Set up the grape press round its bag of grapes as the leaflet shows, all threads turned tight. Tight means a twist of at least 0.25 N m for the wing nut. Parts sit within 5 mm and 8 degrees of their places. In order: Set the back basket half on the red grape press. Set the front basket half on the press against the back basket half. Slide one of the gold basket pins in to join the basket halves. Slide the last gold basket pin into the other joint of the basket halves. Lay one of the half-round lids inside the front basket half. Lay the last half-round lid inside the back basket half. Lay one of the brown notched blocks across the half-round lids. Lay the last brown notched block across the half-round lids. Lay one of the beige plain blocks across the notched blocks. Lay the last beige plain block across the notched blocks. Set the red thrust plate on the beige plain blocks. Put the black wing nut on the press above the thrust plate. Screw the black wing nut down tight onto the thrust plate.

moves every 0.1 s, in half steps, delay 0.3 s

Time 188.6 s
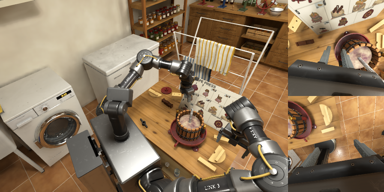C542 R591682353500600500571500429110e579611292 L562705464513599504536499407034e493627471

L433542599491432508500
L427544597491430508500
L422542592490430505500
L420542587491432503500e441528543
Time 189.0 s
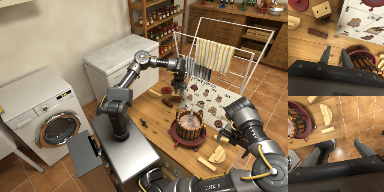C542 R591682353500600500571500429110e579611292 L550714487504600504578499437034e487633480

L416540585491432502500e440526540
L416542585489432501500e438532538
L418542584490432499500
L418542586490432497500
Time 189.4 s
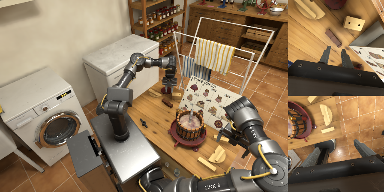C542 R591682353500600500571500429110e579610292 L532725509499600496599500490034e474642492

L420544585491434495500
L423548581491436495500
L435550570493444496500
L450550556495456496500
